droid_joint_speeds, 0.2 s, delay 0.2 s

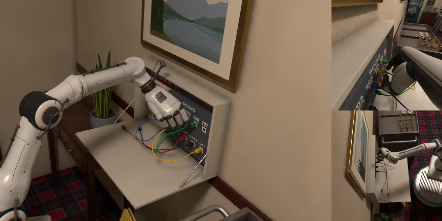R joints -37 22 68 -71 90 99, 718 281 182, 50 21 -84, 33 -94 -4, 7, tips 24 47 155, 25 88 157, 9 61 105, -14 57 94, -30 55 85. Torso joints 433. Base. Camera 298 -845 821, 27 86 -44, 96 -26 7

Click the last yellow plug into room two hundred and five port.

[0.00, 0.00, 0.00, 0.00, 0.00, 0.00, 1.00, 0.000, 0.005, 0.000, 0.003, -0.011, 0.001, 0.000, 0.000, 0.000, 0.000, 0.000, 0.000, 0.000, 0.000, 0.000, 0.000, 0.000, 0.000, 0.00]
